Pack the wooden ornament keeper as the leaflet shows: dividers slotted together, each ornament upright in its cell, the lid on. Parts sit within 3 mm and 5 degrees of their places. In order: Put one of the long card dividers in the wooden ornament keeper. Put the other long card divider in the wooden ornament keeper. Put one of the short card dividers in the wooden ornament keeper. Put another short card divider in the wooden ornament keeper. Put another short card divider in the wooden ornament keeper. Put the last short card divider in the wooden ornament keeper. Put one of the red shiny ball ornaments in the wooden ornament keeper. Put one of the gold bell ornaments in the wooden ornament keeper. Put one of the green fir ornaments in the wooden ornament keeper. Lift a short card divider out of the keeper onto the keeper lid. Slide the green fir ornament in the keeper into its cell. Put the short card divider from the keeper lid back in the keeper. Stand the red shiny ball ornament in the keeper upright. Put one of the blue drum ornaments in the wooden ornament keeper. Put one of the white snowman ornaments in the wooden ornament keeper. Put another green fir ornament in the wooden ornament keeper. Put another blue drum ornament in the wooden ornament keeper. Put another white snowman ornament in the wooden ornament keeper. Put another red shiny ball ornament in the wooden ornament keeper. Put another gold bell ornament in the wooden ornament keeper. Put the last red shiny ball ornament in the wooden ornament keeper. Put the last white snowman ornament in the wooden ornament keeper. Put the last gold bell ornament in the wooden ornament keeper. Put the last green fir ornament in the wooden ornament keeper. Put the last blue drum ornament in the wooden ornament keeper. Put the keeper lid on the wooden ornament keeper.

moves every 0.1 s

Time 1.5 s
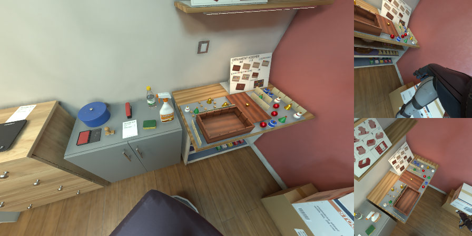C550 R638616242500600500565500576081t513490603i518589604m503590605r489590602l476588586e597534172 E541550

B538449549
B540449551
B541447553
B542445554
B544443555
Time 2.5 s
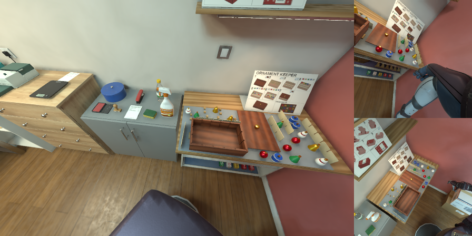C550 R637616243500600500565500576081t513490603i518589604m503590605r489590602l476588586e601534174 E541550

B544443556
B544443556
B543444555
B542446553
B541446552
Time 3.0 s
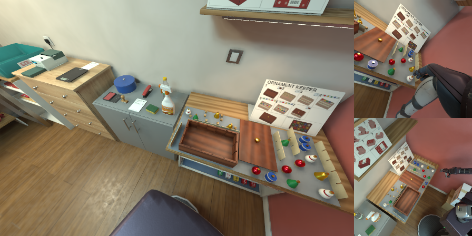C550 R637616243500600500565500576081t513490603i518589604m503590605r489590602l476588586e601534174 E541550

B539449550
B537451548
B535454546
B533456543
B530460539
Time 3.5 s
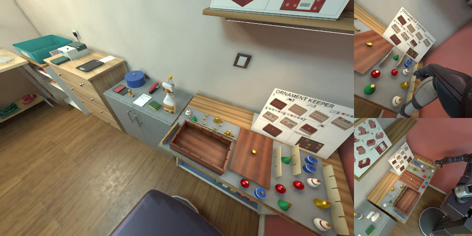C550 R637616243500600500565500576081t513490603i518589604m503590605r489590602l476588586e597534172 E541550

B529462537
B526465533
B523469530
B519473526
B516477522
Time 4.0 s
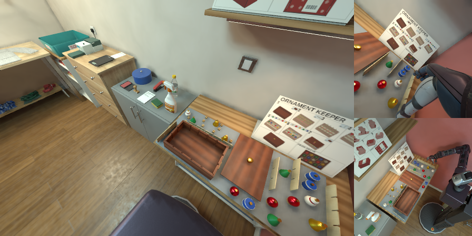C550 R637616243500600500565500576081t513490603i518589604m503590605r489590602l476588586e598534173 E541550

B513481518
B511485514
B508489510
B505493507
hold
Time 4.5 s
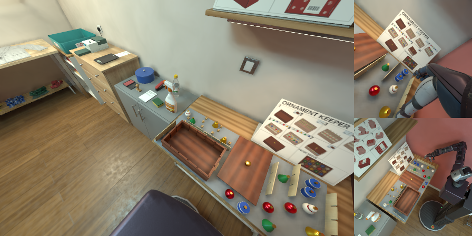C550 R637616243500600500565500576081t513490603i518589604m503590605r489590602l476588586e600534173 E541550

hold
hold
hold
Ri501500500r500491501l500498501
Rm501500500r500464495l502480506
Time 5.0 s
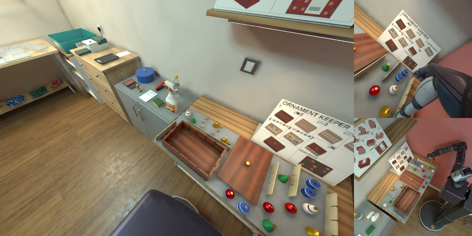C550 R637616242500600500565500576081t513490603i518589604m503590605r489583603l477586587e601534173 E541550

Ri502500500m502500500r502447472l505455497
Rr502458456l506449473
Rr502482464l503470461
Rl502491469
Rl500500489
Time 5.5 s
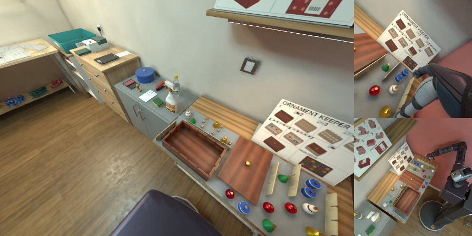C550 R637616242500600500565500576081t513489603i520589604m505590605r491533559l482533553e601534173 E541550

Rr500500496l500500496
Rr500500498l500500498
R501499498500501500500r500500498
R503499495500503500500
R506499491501506500500
R508500488501508501500
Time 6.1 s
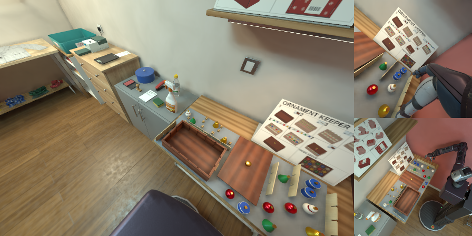C550 R640615240500600501569500572081t513489603i520589604m505590605r492533556l482532550e600535172 E541550

R510500485501510501500
R511501482501512501500e495505489
R511503480502514502500e494508487
R511505479502516503500e495510489
R510507478503517504500e494515487
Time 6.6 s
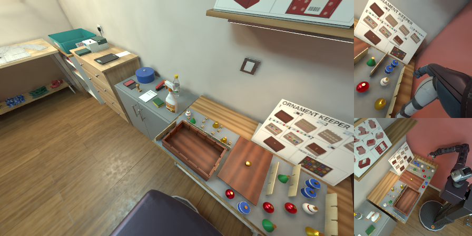C550 R645617231496600504583500556081t513489603i520589604m505590605r492533556l482532550e598539166 E541550

R509509479503518505500e495517489
R507513483504518506500e494521488
R505517487504518507500e496524492
R502519493505517507500e498525495
R500521498505516508500
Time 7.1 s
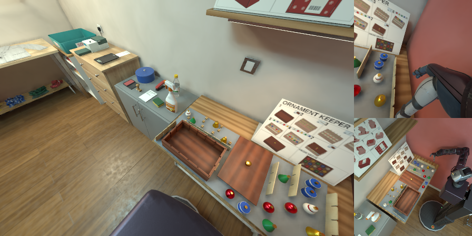C550 R648624223487598515596508526081t513489603i520589604m505590605r492533556l482532550e595548161 E541550

R498521506505516509500e502526503
R497521513504514510500e504527509
R497520522504512509500e507527515
R496518527503511508500e508524518
R496513533502509507500e511519524
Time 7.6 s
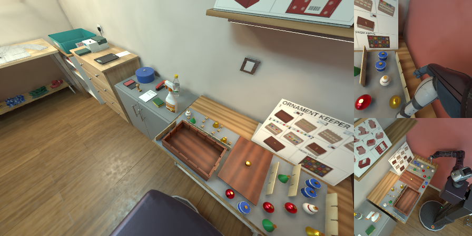C550 R647635232476594526597523505081t513489603i520589604m505590605r492533556l482532550e598562167 E541550

R497508536501508507500e513515529
R498503539500507505500e514509532
R499498539498506504500e515503535
R500495537496506502500e514498535
R501494531494508501500e513494535
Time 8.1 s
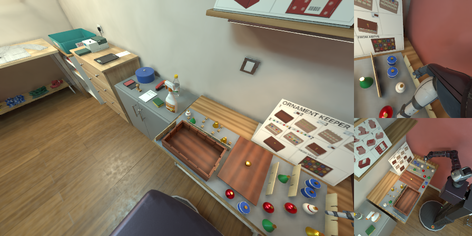C550 R646636249472592527595531494081t513489603i520589604m505590605r492533556l482532550e605566182 E541550

R502496522492510500500e512489535
R503498512489513499500e510486533
R505499501488514498500e508485529
R507498493487516496500e506484526
R510495487487516494500e504483521
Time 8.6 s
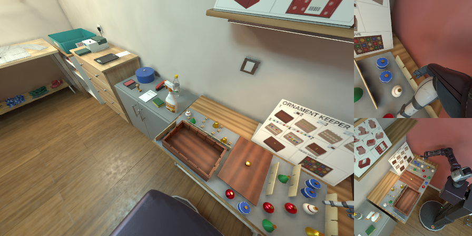C550 R650635253480597514591524465081t513489603i520589604m505590605r492533556l482532550e609559197 E541550

R512492484488516492500e503484518
R513489483489514491500e502484515
R514486483490513490500e502483516
R514485484492512490500e501485512
R513485486493510491500e501488510
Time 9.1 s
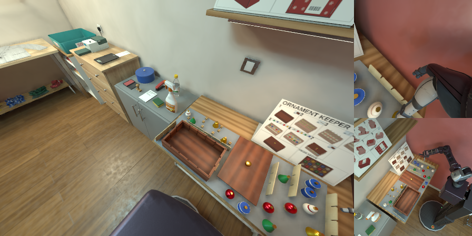C550 R658629244498600501582502442081t513489603i520589604m505590605r492533556l482532550e610551205 E541550

R511486488494508492500
R508487490495507493500
R505490492497505495500
R503494495498503497500
hold
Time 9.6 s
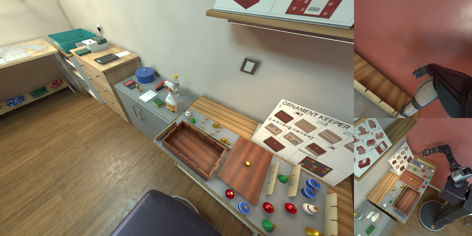C550 R662625240506600495576492435081t513489603i520589604m505590605r492533556l482532550e610549207 E541550

R499499500
hold
hold
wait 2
R498498500e499493505
hold
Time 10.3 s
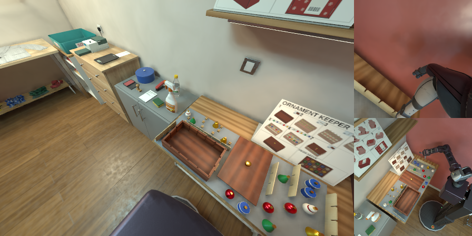C550 R662625240506600494576492435081t513489603i520589604m505590605r492533556l482532550e610548208 E541550

R498498501
hold
hold
hold
R499505500t500510501i500487501m500489500
R498513500t500512501i500485501m500488500
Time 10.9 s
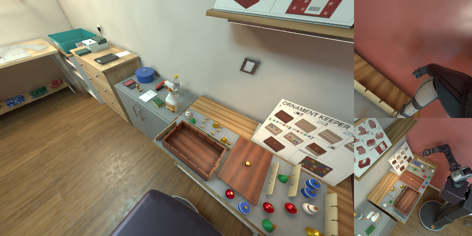C550 R662625240506600494576492435081t513492604i520585605m505587605r492533556l482532550e610547209 E541550

R498524500500500499500t500514501i500488500m500488500
R499532500t500512500i500489500m500488500
R499535500t500512500i500488500m500488500e498527508
R499535500t500512500i500488500m500488500
R499527500t500511500i500488500m500488500
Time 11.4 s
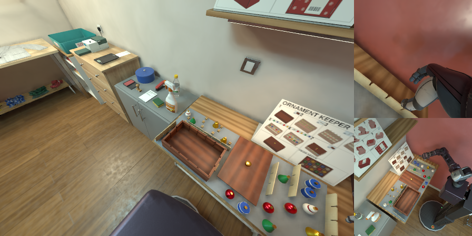C550 R662641239507600494575491435040t513512605i520563606m505566605r492533556l482532550e610558213 E541550

R498517500t500510500m500488500
R498508500t500510500i500494500m500495500
Rt500504500i500496500m500495500
Rt500502500i500499500m500499500
Rt501507498i499495499m500494499r500501499l500501499
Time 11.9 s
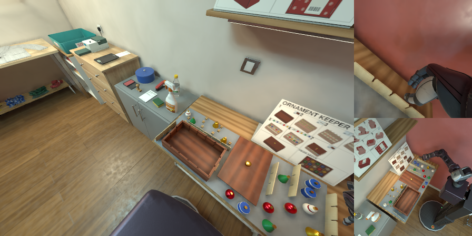C550 R662646240507600494576491435019t513523605i520554606m505555606r492533556l482532550e609561215 E541550

Rt500501500i500499500m500499500l500501500
Rt500501500m500499500
hold
Ri500501500
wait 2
R496507498
R493516497500499500500e498514497
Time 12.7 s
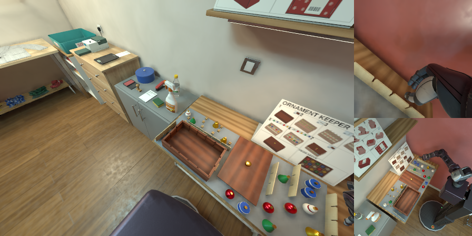C550 R662647239507600494576491435015t513526604i520553605m505553605r492534555l482533550e609562215 E541550

R492522497e496518496
R493522497
R495520498
R497516500
R498513500
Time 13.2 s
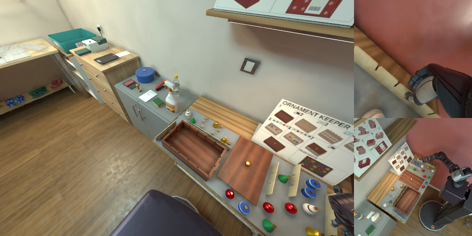C550 R659657238507600494576491436015t513526604i520553605m505553605r492534555l482533550e607570216 E541550

R498511500
R499507499
hold
hold
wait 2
Rt500505500i500495500m500495500
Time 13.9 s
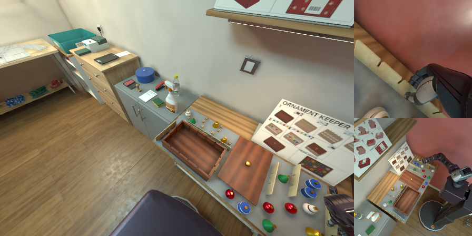C550 R659660238507600494576491436015t513526604i520553605m505553605r492534555l482533550e606573217 E541550

hold
Rt500505500i500494500m500495500
Rt500505500i500494500m500495500
Rt500504500i500494500m500495500
Rt500505500m500495500
